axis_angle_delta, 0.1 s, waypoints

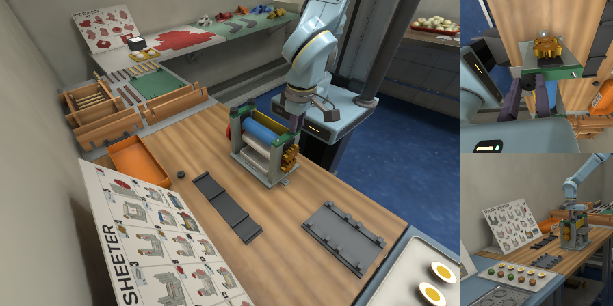R 431 200 198, -1 1 -100, 100 10 -1, 23. Base. Camera 816 449 539, -41 -58 -70, -78 62 -6

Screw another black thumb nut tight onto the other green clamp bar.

position: 0.0 -0.4 0.0; rotation: -0.01 0.03 -1.00 15.3; gripper: 0.0
base: 0.0 0.1 0.0
